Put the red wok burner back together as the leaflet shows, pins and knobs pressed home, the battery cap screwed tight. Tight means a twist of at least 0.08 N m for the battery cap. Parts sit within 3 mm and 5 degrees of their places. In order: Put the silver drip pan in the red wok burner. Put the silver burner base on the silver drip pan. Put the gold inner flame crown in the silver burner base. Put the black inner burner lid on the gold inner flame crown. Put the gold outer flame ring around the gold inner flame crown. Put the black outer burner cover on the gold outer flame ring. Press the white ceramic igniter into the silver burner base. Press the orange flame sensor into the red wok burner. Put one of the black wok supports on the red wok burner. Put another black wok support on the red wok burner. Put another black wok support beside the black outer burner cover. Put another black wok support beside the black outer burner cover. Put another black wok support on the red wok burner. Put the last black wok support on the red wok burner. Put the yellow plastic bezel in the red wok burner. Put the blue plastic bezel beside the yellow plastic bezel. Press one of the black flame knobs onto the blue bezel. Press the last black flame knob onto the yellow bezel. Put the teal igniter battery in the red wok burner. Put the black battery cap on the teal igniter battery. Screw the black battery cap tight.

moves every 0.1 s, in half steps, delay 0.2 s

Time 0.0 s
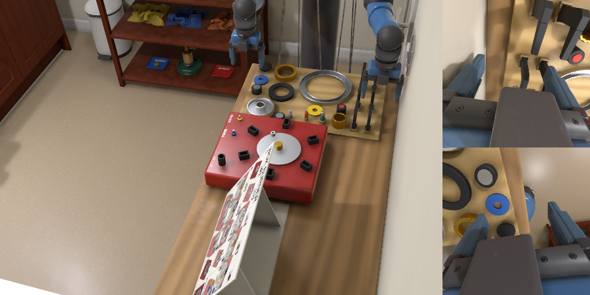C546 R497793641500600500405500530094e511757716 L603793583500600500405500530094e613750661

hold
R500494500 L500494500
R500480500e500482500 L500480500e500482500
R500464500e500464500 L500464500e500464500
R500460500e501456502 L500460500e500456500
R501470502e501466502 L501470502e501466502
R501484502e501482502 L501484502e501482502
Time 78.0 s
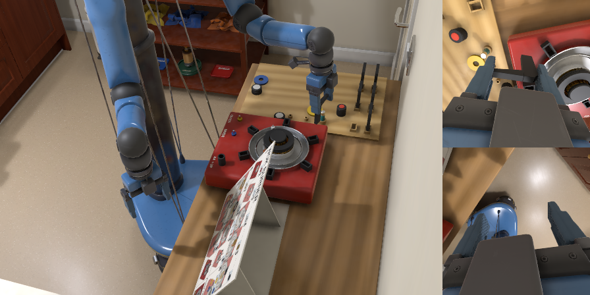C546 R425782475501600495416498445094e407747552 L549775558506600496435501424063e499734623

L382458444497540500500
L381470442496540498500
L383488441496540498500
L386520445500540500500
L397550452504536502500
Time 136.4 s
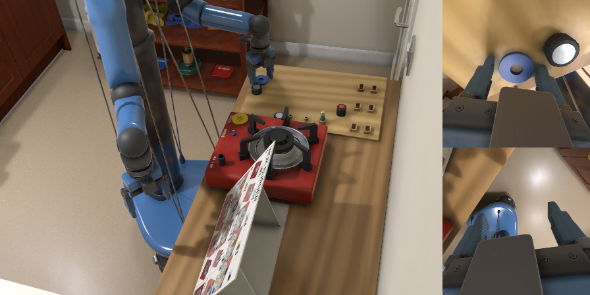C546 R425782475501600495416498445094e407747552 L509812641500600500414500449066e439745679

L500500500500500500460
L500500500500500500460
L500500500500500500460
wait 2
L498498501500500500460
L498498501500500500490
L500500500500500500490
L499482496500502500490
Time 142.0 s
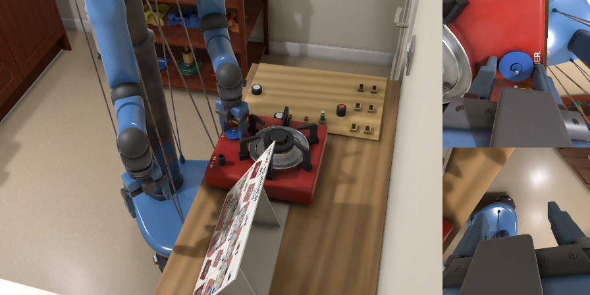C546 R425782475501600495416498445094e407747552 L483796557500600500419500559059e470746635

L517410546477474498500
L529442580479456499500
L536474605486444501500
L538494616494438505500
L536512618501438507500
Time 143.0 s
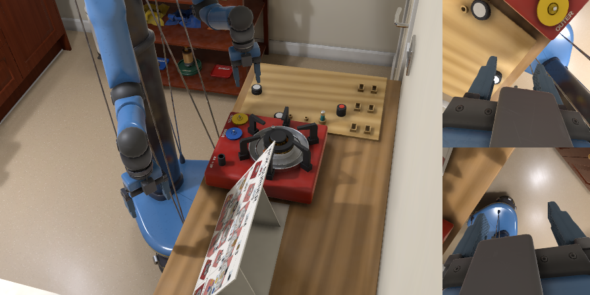C546 R425782475501600495416498445094e407747552 L497781601504599490402502480059e462750672

L526564589509452505500
L520562569504464502500
L511546542503478500500
L504522517
hold
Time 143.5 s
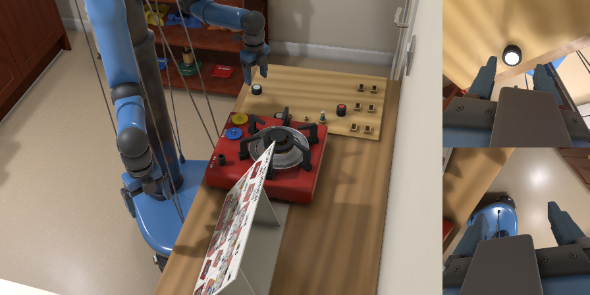C546 R425782475501600495416498445094e407747552 L503798624500600500419499442059e450748682

hold
hold
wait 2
L500498503
hold
L501500502
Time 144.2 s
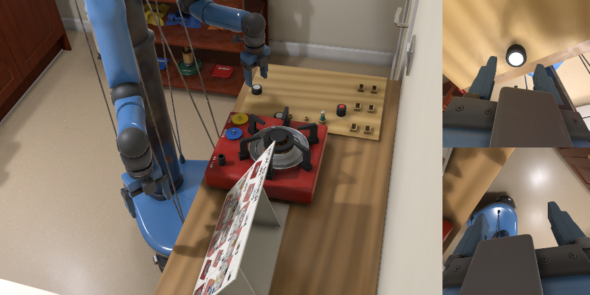C546 R425782475501600495416498445094e407747552 L504800625500600500420500440059e448747682

hold
hold
L499528498500500500491
L499554498
L500556500
L502544499499500498500
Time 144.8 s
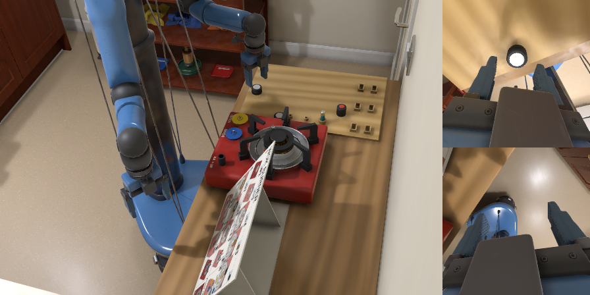C546 R425782475501600495416498445094e407747552 L504802625500600500420500440059e448747682

L500524500
hold
hold
hold
L500500500500500500460
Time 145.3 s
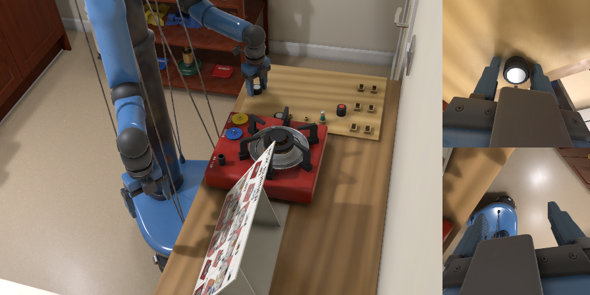C546 R425782475501600495416498445094e407747552 L504812625500600500420500440050e448747682

L500500500500500500460
L502500499500500500460
hold
L500498500500500500460
hold
L494488489500502500500
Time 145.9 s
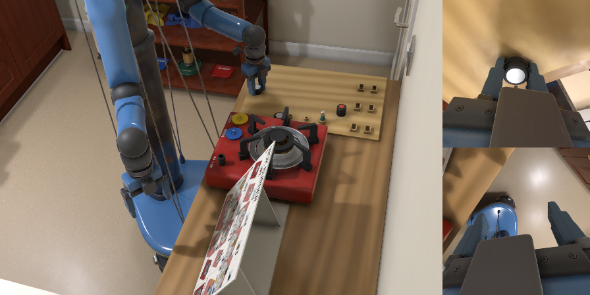C546 R425782475501600495416498445094e407747552 L504812625500600500420500440036e448747682

L489468470500506500500
L483452444500512500500
L476448416500518500500
L469450399498520501500
L467450396500520503500
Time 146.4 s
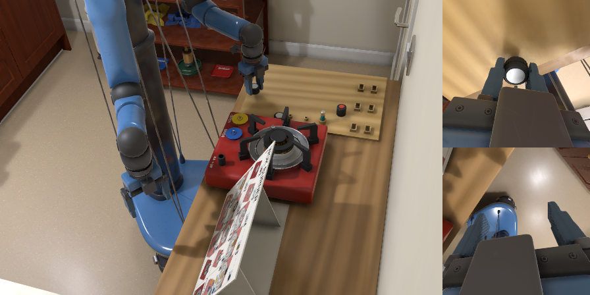C546 R424782475501600495416498445094e407747552 L501804616501600500416501446036e452748682

L467450396500522503500
L467448396498522501500
L467452396498522501500
L467460393497522500500
L466472391497522500500
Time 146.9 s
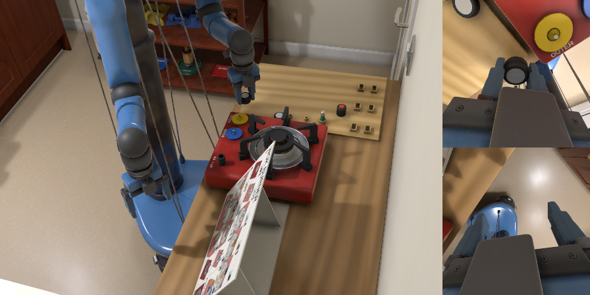C546 R425782475501600495416498445094e407747552 L492790587500600500407500464036e466751664

L465486390500522500500
L470506406501520502500
L480532434501514502500
L488536466
L497518490497502500500
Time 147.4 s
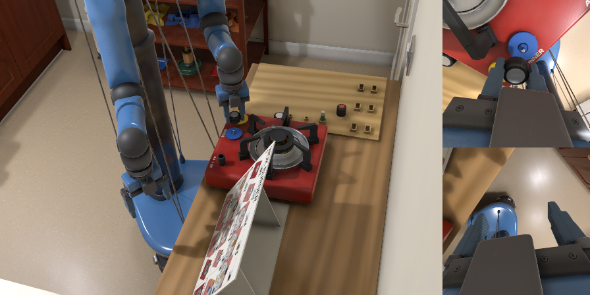C546 R425782475501600495416498445094e407747552 L483787560500600500402500483036e470747638

hold
hold
hold
L500510500
L500518500
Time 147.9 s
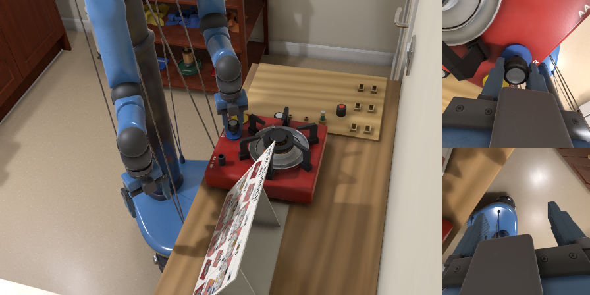C546 R425782475501600495416498445094e407747552 L482791557500600499401500485036e470746635

L500522503
L500520503
hold
hold
hold
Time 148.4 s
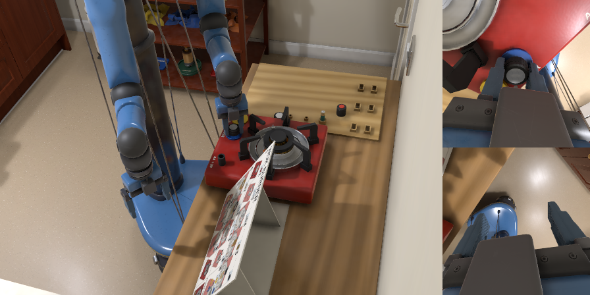C546 R425782475501600495416498445094e407747552 L482795557500600499401500485036e470746636

L500510503
L500518503
L500528503
L500536503
L500536503
hold
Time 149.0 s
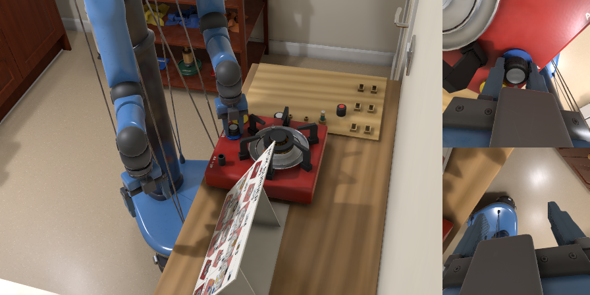C546 R424781476501600495416498445094e407747552 L482796557501600498401500484036e470746636

L500524503
L501514504
L500504503
L500498503
L500496503
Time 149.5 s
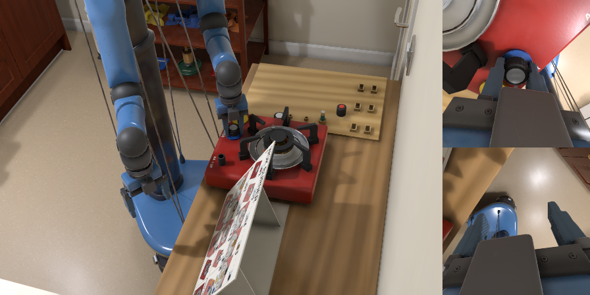C546 R424782475501600495416498445094e407747552 L482796557501600498401500484036e470746636

hold
hold
hold
L500496503501500502514
hold
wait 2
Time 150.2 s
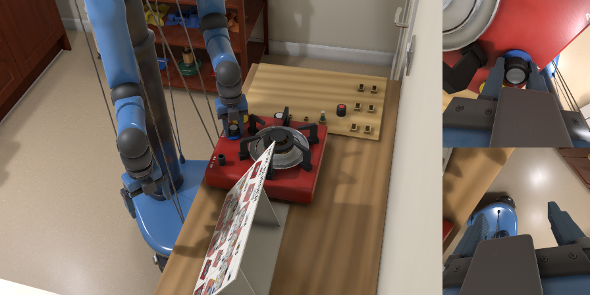C546 R425782475501600495416498445094e407747552 L482796557501600499401500484036e470746636

L500494500
L500474500
L500448500500502500500
L504416499490504498500
L514398504479506496500
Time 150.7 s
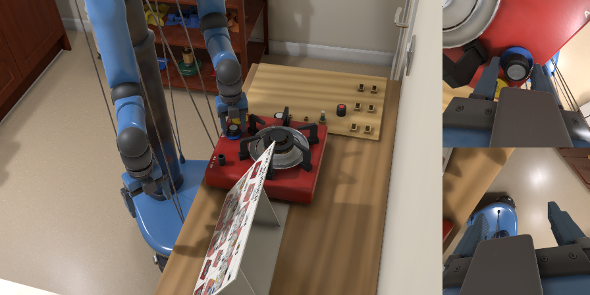C546 R425782475501600495416498445094e407747552 L482793557500600499401500484050e470746636

L543414527474520493500
L572446547478536489500
L587486560492544491500
L593522567507546492500
L586552564513544497500
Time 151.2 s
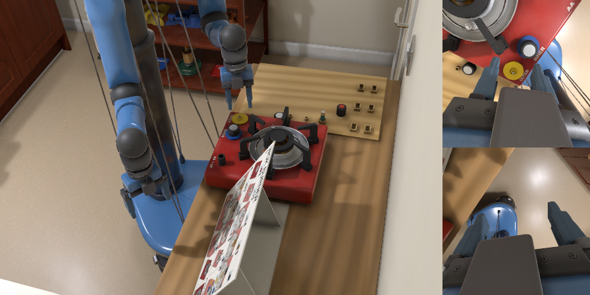C546 R424782475501600495416498445094e407747552 L491772562503598482400503500050e471748643

L575570558516542500500
L568582556515538503500
L563586552513534503500
L548580541507526502500
L534568529501518502500
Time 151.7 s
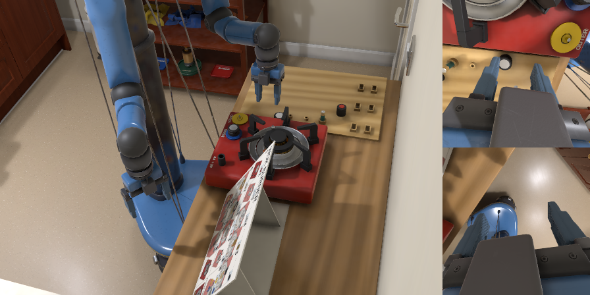C546 R425782475501600495416498445094e407747552 L513786579498600491408502540050e474749650

L517538515500510500500
L505512503
hold
hold
hold
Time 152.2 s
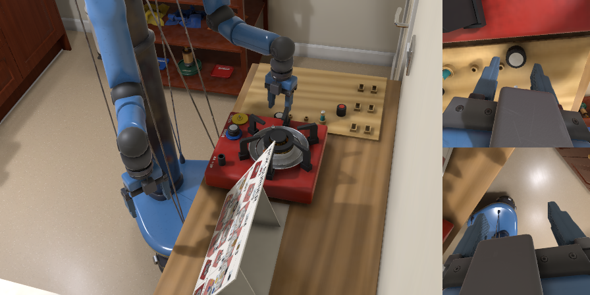C546 R425782475501600495416498445094e407747552 L521800585495600494415499553050e475749652

hold
L498528501
L498554501499500498500
L500556500
L499544498
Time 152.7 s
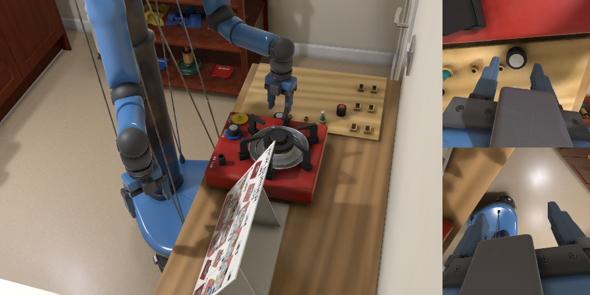C546 R425782475501600495416498445094e407747552 L521802585496600494415499553050e475749652

L499524498
hold
hold
L501498502500500500460
L501500502500500500460
L500500500500500500460
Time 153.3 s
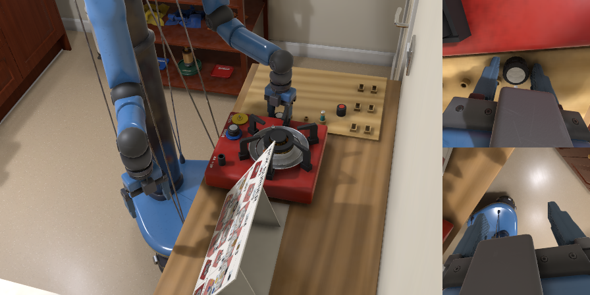C546 R425782475501600495416498445094e407747552 L521812585497600494415500553050e475750652

L500500500500500500460
L500498500500500500490
L500498500500500500490
L498494501500500500490
L497464500
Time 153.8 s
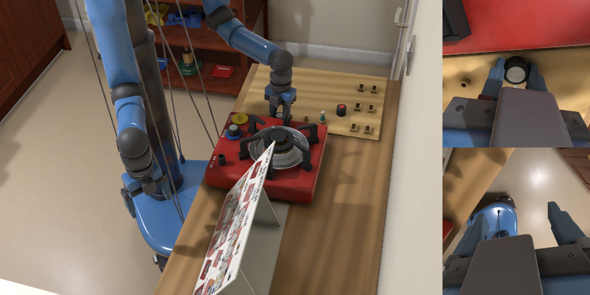C546 R425782475501600495416498445094e407747552 L521812585496600494415500553036e475750652

L496426498500498500500
L488400494500490500500
L471392490501480502500
L437418479501458502500
L402452468501434502500
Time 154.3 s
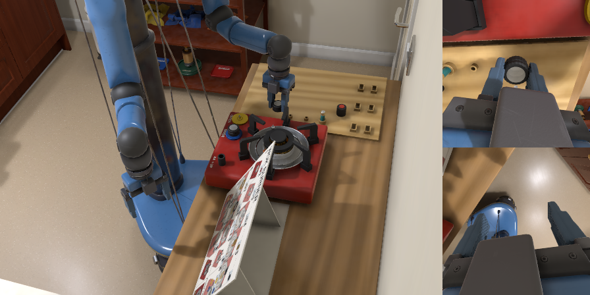C546 R425782475501600495416498445094e407747552 L519795584497600493413501549036e474750652

L385482462501422502500
L386500461500422500500
L411524469498438501500
L444540481498460501500
L472532491500480503500
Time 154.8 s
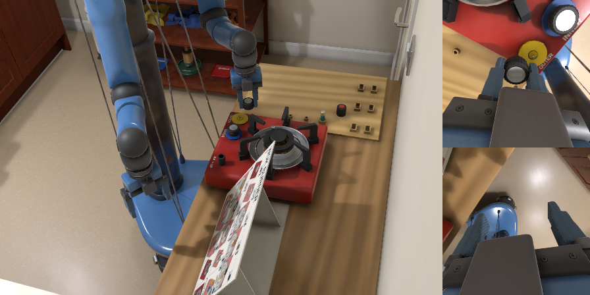C546 R424782475501600495416498445094e407747552 L493786575502600494401501489036e470750652

hold
hold
hold
L498508501
L498518501
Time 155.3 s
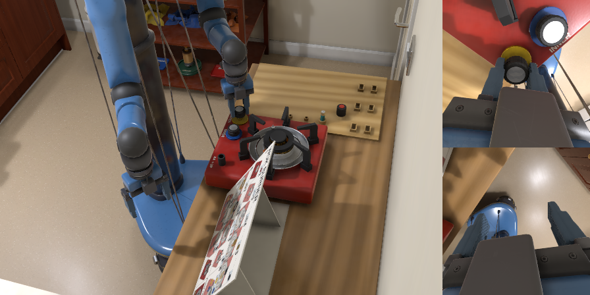C546 R425782475501600495416498445094e407747552 L488791574501600493403500476036e468750653

L500522500
L500520500
L500512500
hold
hold
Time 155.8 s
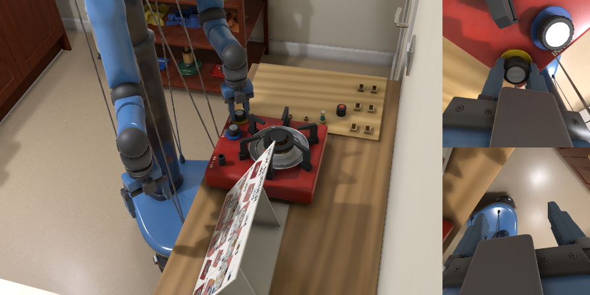C546 R425782475501600495416498445094e407747552 L488795574502600493403500476036e468750654

L500512500500500500500
L500520500
L500528500
L501536502
L500538500
L501536502
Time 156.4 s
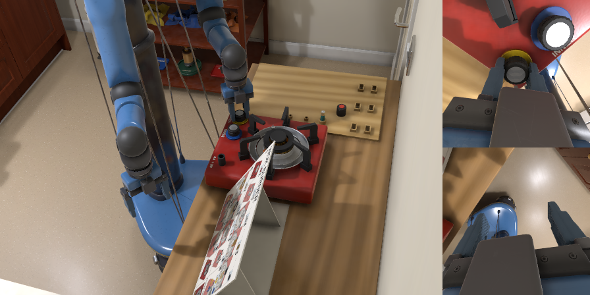C546 R424781476501600495416498445094e407747552 L488796574502600493403500476036e468750654

L500526503
L500516503
L498506501
L498498501
L500496500
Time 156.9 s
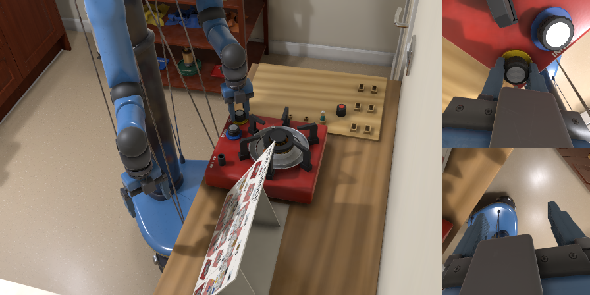C546 R424782475501600495416498445094e407747552 L488796573502600492403500476036e468750655

hold
hold
hold
L500496500500502500512
hold
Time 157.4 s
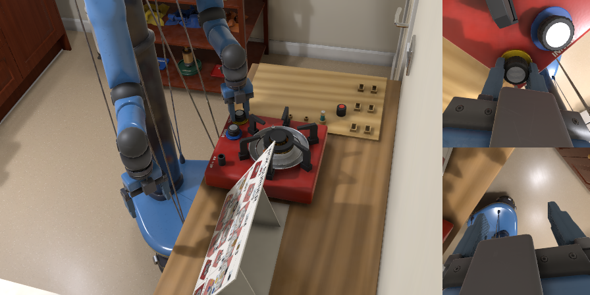C546 R424781475501600495416498445094e407747552 L488796574502600493403500476036e468750654

L500496500501500502500
hold
L498496501
L500472503
L507446502500498500500
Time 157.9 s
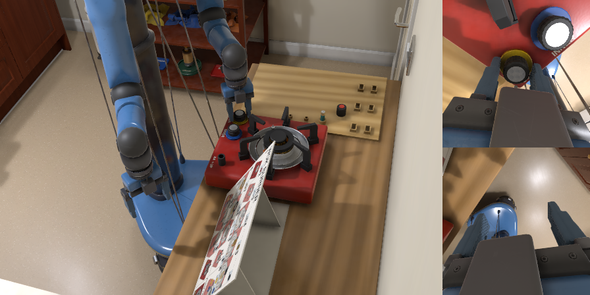C546 R425782475501600495416498445094e407747552 L488795573502600493403500477048e468750654

L538434503497490500500
L573436505494482499500
L603460507496476501500
L620486508498472501500
L628498512503470500500
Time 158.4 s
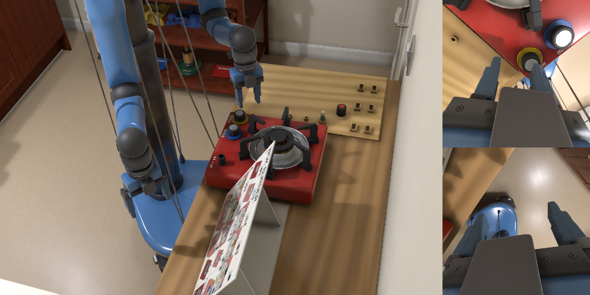C546 R424782475501600495416498445094e407747552 L499781574503600490405499467048e470750651

L628500512507468502500
L627502513511468504500
L625506512511470504500
L623522511508470504500
L614540511504472502500
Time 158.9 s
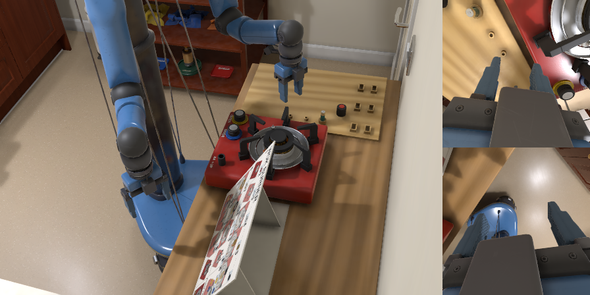C546 R425782475501600495416498445094e407747552 L533780578501600496419499442048e483746641

L587556509502478499500
L555562507502486499500
L524542504
hold
L499502498500500497500
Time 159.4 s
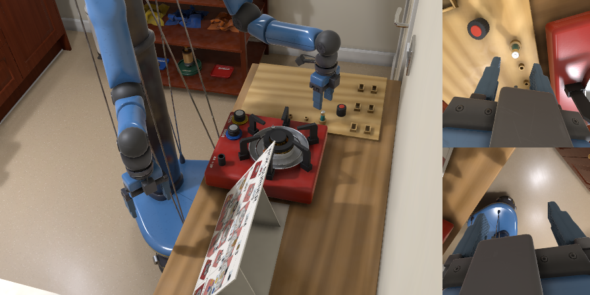C546 R425782475501600495416498445094e407747552 L557792580499600500432499427048e498740634

hold
L497506500500500500480
L500526500
L500546500
L500548500
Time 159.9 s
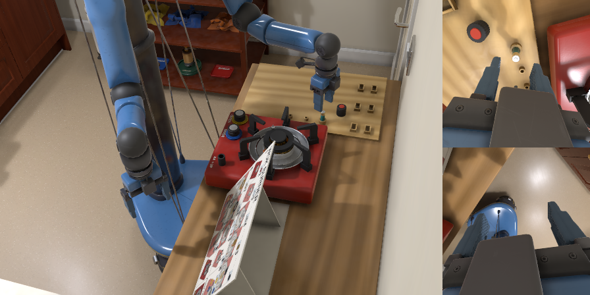C546 R424782475501600495416498445094e407747552 L557794580500600500432500427048e498739634

L500538500
L500520500
L500506500
hold
hold
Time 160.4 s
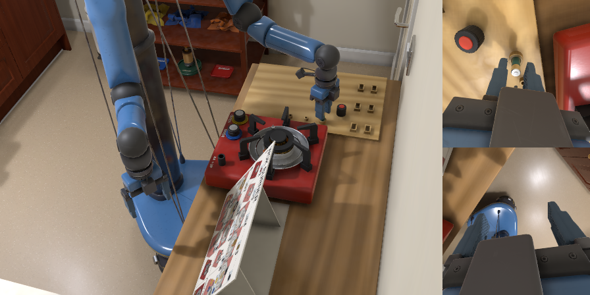C546 R425782475501600495416498445094e407747552 L557804580500600500432500427028e498739634

L500498500500500500472
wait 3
L498500501
hold
L500496500
L500472500
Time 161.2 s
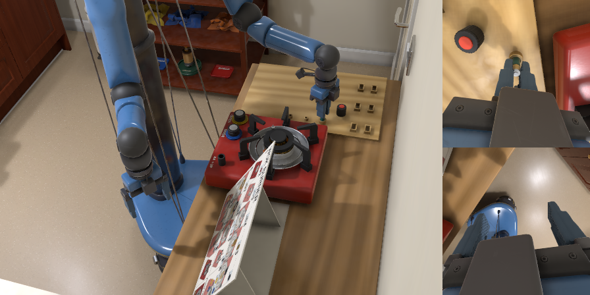C546 R425782475501600495416498445094e407747552 L557804580500600500432500427013e498739634

L496442498
L479424486500504500500
L457416473499512498500
L438412458495518494500
L424410448490520490500
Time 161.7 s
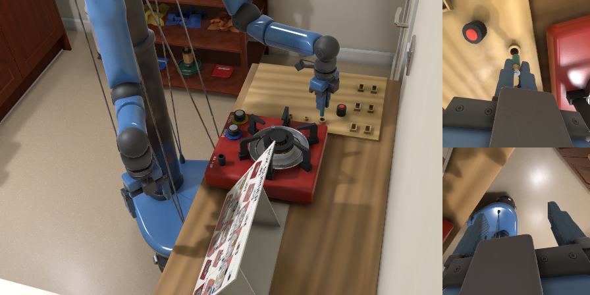C546 R425782475501600495416498445094e407747552 L555793578500600500431500428012e497740634

L415414443487522490500
L411424438487524490500
L405444433487526493500
L398462431488528494500
L391480429496528498500
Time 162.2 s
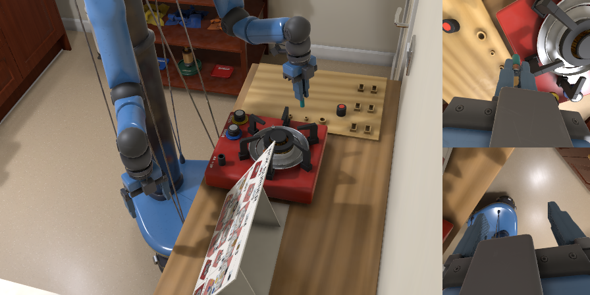C546 R424782475501600495416498445094e407747552 L535770564508599490418501442012e488742631

L388494428501528502500
L388500428503530503500
L388500428504530502500
L388500431507530502500
L389504433511528504500
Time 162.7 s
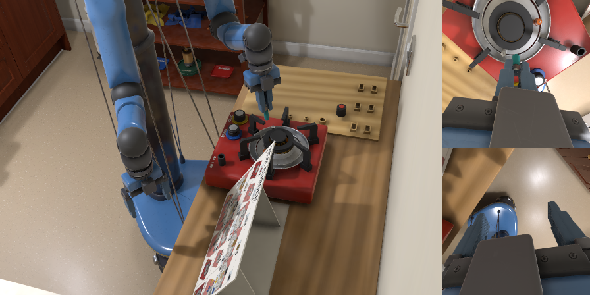C546 R425782475501600495416498445094e407747552 L505765545506599484406500466012e479740623

L394522439519526505500
L406542447523524502500
L441566465514516501500
L476576486504508502500
L496552498
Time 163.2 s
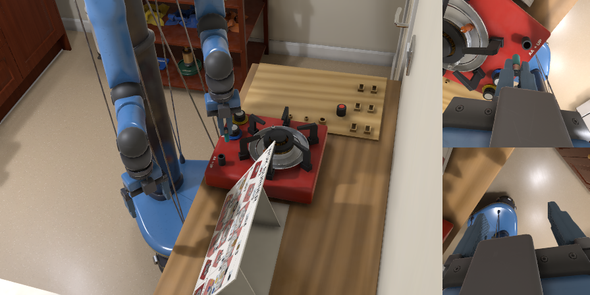C546 R425782475501600495416498445094e407747552 L476770528501600498400501491012e470730606

hold
hold
hold
L501512502
L501524502
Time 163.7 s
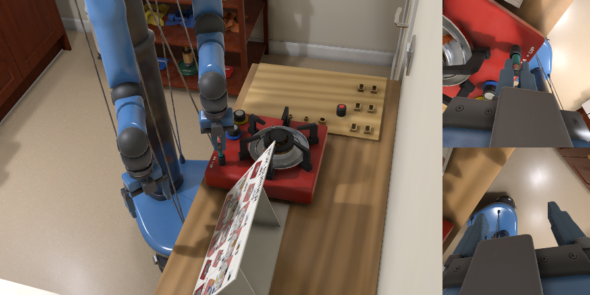C546 R425782475501600495416498445094e407747552 L472780526500600500400500495012e468729605

L501530502
L501530502
L501530502
L500526500
L500516500
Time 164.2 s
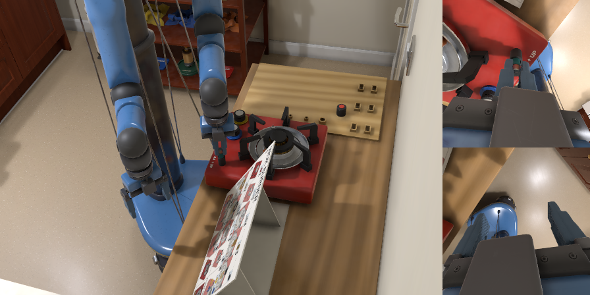C546 R424782475501600495416498445094e407747552 L473787526500600500400500495012e469730606

hold
hold
L500504500500500500511
hold
hold
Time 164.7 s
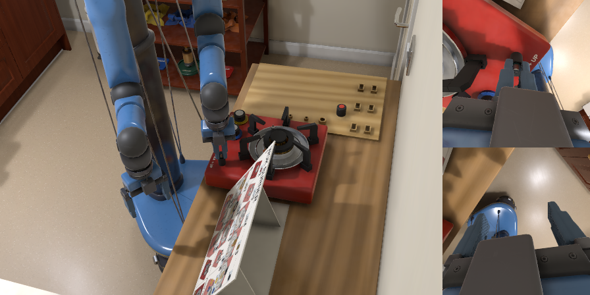C546 R424782475501600495416498445094e407747552 L473790526500600500400500495012e469730606

hold
L501480502500498500500
L504442505
L527422517500488500500
L561426538500474500500
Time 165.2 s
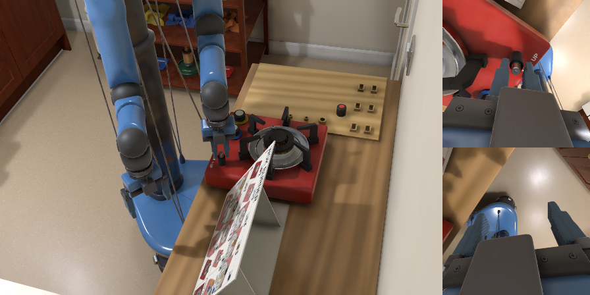C546 R425782475501600495416498445094e407747552 L473787526500600500400500494023e469730606

L589450556500460500500
L607476568501452502500
L616494571500450500500
L619500571493450498500
L616500571489448496500
